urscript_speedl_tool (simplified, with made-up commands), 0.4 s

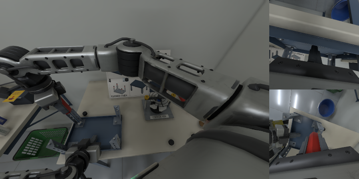R -294 321 206, -1 100 1, -62 -1 79, 29. L -194 479 134, -5 70 72, -100 0 -7, 0. Base. Head -26 46. Camera 497, 0 72 70, 100 0 0

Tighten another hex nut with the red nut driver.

right: speedl(in_tool([0.000, 0.000, 0.000, 0.02, -0.01, 1.97]), a=5)
right: rq_move(211)
left: speedl(in_tool([0.000, 0.000, 0.000, 0.00, 0.00, 0.00]), a=5)
left: rq_move(255)
set_base([0.000, 0.000, 0.000])
set_head([0.00, 0.00])
